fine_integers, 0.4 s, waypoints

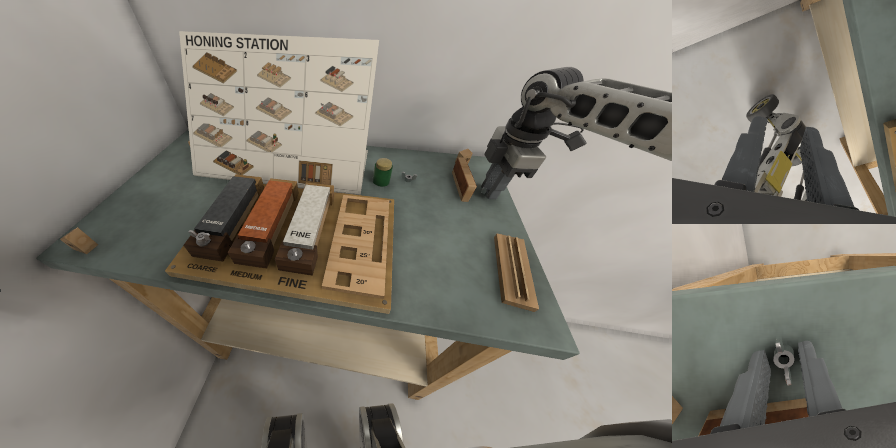R 518 -394 19, 0 0 -100, -99 14 0, 25. L 270 389 131, 0 0 -100, 67 -75 0, 30. Base. Head -5 48. Camera 118 -7 382, 66 -6 -75, -9 -100 0
51751,-39412,1858,20564,-23749,11,2492,27023,38883,13146,29329,11183,-10,2953,0,0,0,-867,8427

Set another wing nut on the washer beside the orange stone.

51749,-39413,1858,20563,-23763,18,0,26999,38865,13163,29318,11209,-7,2953,-3,5,-2,-867,8427
